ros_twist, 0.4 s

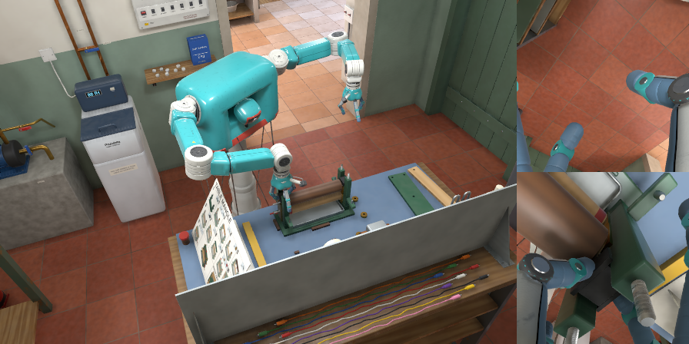R 466 -171 180, -3 2 -100, -47 -88 0, 23, tips 0 -17 121, 75 0 122, 0 19 122, -76 0 122. L 399 373 263, 1 0 -100, -55 -83 0, 52, tips 0 33 123, 92 0 112, 0 -33 123, -95 0 110. Base. Camera 1216 -932 1292, -56 48 -67, 71 70 -8

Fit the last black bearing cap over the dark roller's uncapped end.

right_twist: {linear: {x: 0.000, y: 0.000, z: 0.000}, angular: {x: 0.00, y: 0.00, z: 0.00}}
right_gripper: {position: 0.031}
right_thumb: {thumb_x: 0.000, thumb_y: -0.041, thumb_z: 0.015}
right_index: {index_x: 0.000, index_y: 0.000, index_z: 0.000}
right_middle: {middle_x: 0.000, middle_y: 0.057, middle_z: 0.024}
right_ring: {ring_x: 0.000, ring_y: 0.000, ring_z: 0.000}
left_twist: {linear: {x: 0.000, y: 0.000, z: 0.000}, angular: {x: 0.00, y: 0.00, z: 0.00}}
left_gripper: {position: 0.052}
left_thumb: {thumb_x: 0.000, thumb_y: 0.000, thumb_z: 0.000}
left_index: {index_x: 0.000, index_y: 0.000, index_z: 0.000}
left_middle: {middle_x: 0.000, middle_y: 0.000, middle_z: 0.000}
left_ring: {ring_x: 0.000, ring_y: 0.000, ring_z: 0.000}
cmd_vel: {linear: {x: 0.000, y: 0.000}, angular: {z: 0.000}}
